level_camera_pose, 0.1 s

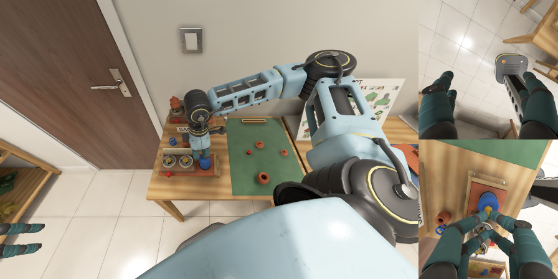R -36 452 278, -3 100 -1, 25 0 -97, 0, tips 18 -7 130, 19 8 131, -19 5 130, -19 -4 130. L -404 335 -18, 0 100 0, 88 0 47, 112, tips 19 66 131, 19 -66 131, -19 -66 131, -19 66 131. Base. Head -28 53. Camera 593, 0 79 61, 100 0 0
R491613320497600499525500403000t500500500i500500500m500500500r500500500 L399584245500600500588500547112t500500500i500500500m500500500r500500500 B500500500 E500500

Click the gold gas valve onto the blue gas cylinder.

R491615320497600499525500403000t500526483i500460467m500464470r500536469 L399584246500600500588500547112
